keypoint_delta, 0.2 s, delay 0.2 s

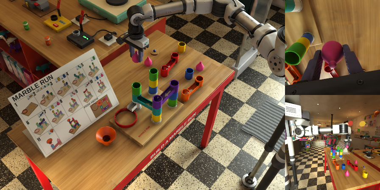R -31 942 1082, -1 100 1, -75 -1 66, 40. Base. Camera 1145, 0 74 67, 100 0 0

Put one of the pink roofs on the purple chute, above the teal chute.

R541471395472499525531500474
